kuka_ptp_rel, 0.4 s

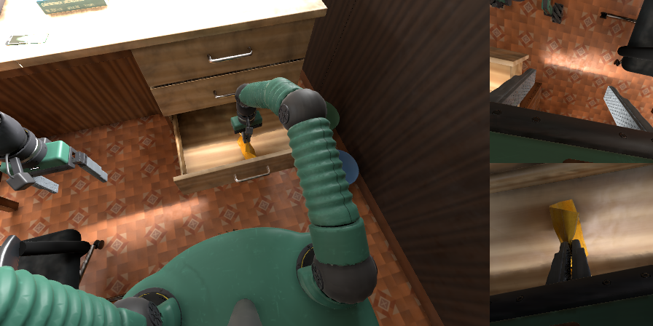R joints 3 65 14 70 -18 47 10, 603 -153 549, 0 0 -100, -9 100 0, 5. L joints 19 10 -4 107 1 63 -23, 412 342 824, 0 0 -100, 0 100 0, 110. Torso joints 396. Base. Head -14 63. Camera 94 -15 1363, 44 -11 -89, -25 -97 0

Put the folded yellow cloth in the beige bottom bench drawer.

R: PTP_REL {A1 0.04, A2 -0.63, A3 0.07, A4 0.21, A5 0.13, A6 0.41, A7 -0.06}
R: GRIP(7.1)
